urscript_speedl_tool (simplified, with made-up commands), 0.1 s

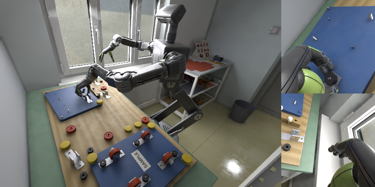R -288 390 1191, 1 100 0, -95 1 -30, 96, tips 15 -12 123, 21 106 124, 4 106 125, -13 107 122, -28 104 102. L -370 520 786, -1 100 0, 96 1 28, 29, tips 15 -25 124, 24 -69 125, 7 -69 125, -10 -40 66, -21 -40 59. Base. Camera 565, 4 52 85, 100 -8 0

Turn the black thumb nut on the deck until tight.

right: speedl(in_tool([0.000, 0.000, 0.000, 0.00, 0.00, 0.00]), a=5)
right: rq_move(0)
right: set_thumb([0.000, 0.000, 0.000])
right: set_index([0.000, 0.000, 0.000])
right: set_middle([0.000, 0.000, 0.000])
right: set_ring([0.000, 0.000, 0.000])
right: set_little([0.000, 0.000, 0.000])
left: speedl(in_tool([0.000, 0.000, 0.000, 0.00, -0.01, -1.57]), a=5)
left: rq_move(183)
left: set_thumb([0.001, -0.023, 0.000])
left: set_index([0.000, 0.025, 0.000])
left: set_middle([0.000, 0.025, 0.000])
left: set_ring([0.000, 0.000, 0.000])
left: set_little([0.000, 0.000, 0.000])
set_base([0.000, 0.000, 0.00])
